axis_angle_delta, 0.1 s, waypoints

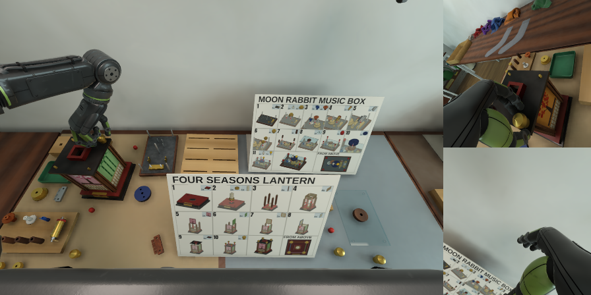R 530 -290 571, -1 0 -100, 100 0 -1, 96, tips 15 -12 123, 21 106 124, 4 106 125, -13 107 122, -28 104 102. L 459 379 215, -1 0 -100, 69 -72 -1, 32, tips 15 -23 125, 24 -70 125, 6 -70 125, -10 -40 66, -21 -39 59. Base. Head 0 55. Camera 96 0 681, 57 0 -82, 0 -100 0

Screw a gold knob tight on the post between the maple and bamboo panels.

right position: 0.0 0.0 0.0; thumb: 0.0 0.0 0.0; index: 0.0 0.0 0.0; middle: 0.0 0.0 0.0; ring: 0.0 0.0 0.0
left position: 0.0 0.0 0.0; gripper: 2.2; thumb: 0.0 -0.6 0.0; index: 0.0 0.5 0.0; middle: 0.1 0.4 0.0; ring: 0.0 0.1 0.0; little: 0.0 0.0 0.0
head: -0.2 -0.1
